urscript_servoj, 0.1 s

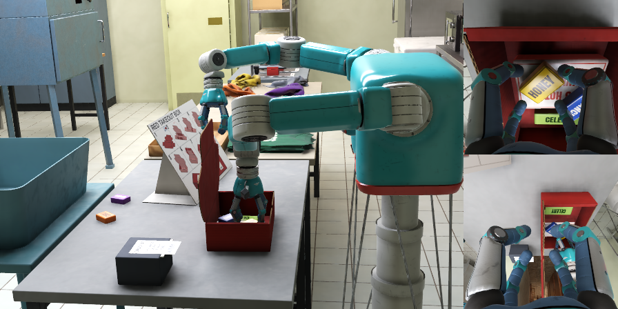R joints 87 54 -77 79 114 -77 -96, 535 -191 257, -4 34 -94, -72 64 26, 39, tips 0 -26 123, 27 0 123, 0 26 123, -27 0 123. L joints 88 26 -99 94 87 -63 -48, 408 46 64, 1 0 -100, 68 73 0, 63, tips 0 38 123, 38 0 123, 0 -39 123, -38 0 123. Torso joints 486. Base. Camera 198 1634 714, 15 -95 -28, -99 -14 -4
servoj([1.5204, 0.9474, -1.3367, 1.3817, 1.9940, -1.3494, -1.6820]) # right
rq_move(175) # right
set_thumb([0.000, -0.026, 0.123]) # right
set_index([0.027, 0.000, 0.123]) # right
set_middle([0.000, 0.026, 0.123]) # right
set_ring([-0.027, 0.000, 0.123]) # right
servoj([1.5303, 0.4563, -1.7271, 1.6397, 1.5224, -1.1074, -0.8290]) # left
rq_move(127) # left
set_thumb([0.000, 0.038, 0.123]) # left
set_index([0.038, 0.000, 0.123]) # left
set_middle([0.000, -0.039, 0.123]) # left
set_ring([-0.038, 0.000, 0.123]) # left
set_torso([0.486])
set_base([0.000, 0.000, 0.0000])

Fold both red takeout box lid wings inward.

servoj([1.5206, 0.9464, -1.3369, 1.3809, 1.9937, -1.3495, -1.6818]) # right
rq_move(176) # right
set_thumb([0.000, -0.027, 0.123]) # right
set_index([0.026, 0.000, 0.123]) # right
set_middle([0.000, 0.027, 0.123]) # right
set_ring([-0.026, 0.000, 0.123]) # right
servoj([1.5941, 0.5228, -1.6727, 1.7146, 1.5825, -1.1674, -0.8283]) # left
rq_move(171) # left
set_thumb([0.000, 0.028, 0.123]) # left
set_index([0.027, 0.000, 0.123]) # left
set_middle([0.000, -0.027, 0.123]) # left
set_ring([-0.027, 0.000, 0.123]) # left
set_base([0.000, 0.000, -0.0001])
